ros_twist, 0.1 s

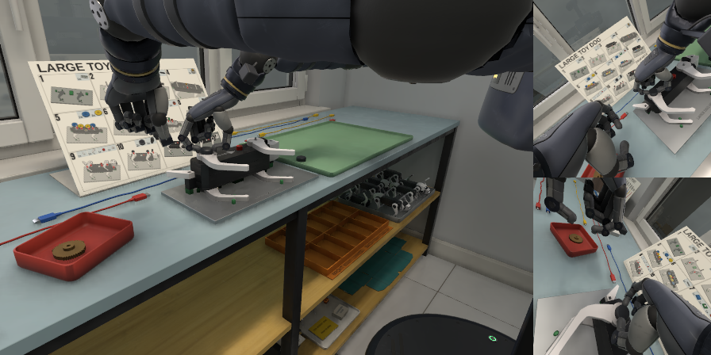R 648 68 811, 1 1 -100, 94 34 1, 12, tips 17 29 105, 18 66 108, 7 45 63, -10 43 56, -22 41 51. L 649 225 873, -10 -13 -99, -76 65 -1, 12, tips 18 -28 107, 18 -66 108, 7 -43 74, -10 -40 66, -21 -39 60. Base. Camera 337 671 1024, 27 -89 -37, -96 -29 2

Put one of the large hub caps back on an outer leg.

right_twist: {linear: {x: -0.002, y: 0.001, z: 0.015}, angular: {x: 0.00, y: 0.00, z: 0.00}}
right_gripper: {position: 0.000}
right_thumb: {thumb_x: 0.000, thumb_y: 0.000, thumb_z: 0.000}
right_index: {index_x: 0.000, index_y: 0.000, index_z: 0.000}
right_middle: {middle_x: 0.000, middle_y: 0.000, middle_z: 0.000}
right_ring: {ring_x: 0.000, ring_y: 0.000, ring_z: 0.000}
right_little: {little_x: 0.000, little_y: 0.000, little_z: 0.000}
left_twist: {linear: {x: 0.000, y: 0.000, z: 0.000}, angular: {x: 0.00, y: 0.00, z: 0.00}}
left_gripper: {position: 0.012}
left_thumb: {thumb_x: 0.000, thumb_y: 0.000, thumb_z: 0.000}
left_index: {index_x: 0.000, index_y: 0.000, index_z: 0.000}
left_middle: {middle_x: 0.000, middle_y: 0.000, middle_z: 0.000}
left_ring: {ring_x: 0.000, ring_y: 0.000, ring_z: 0.000}
left_little: {little_x: 0.000, little_y: 0.000, little_z: 0.000}
cmd_vel: {linear: {x: 0.000, y: 0.000}, angular: {z: 0.00}}
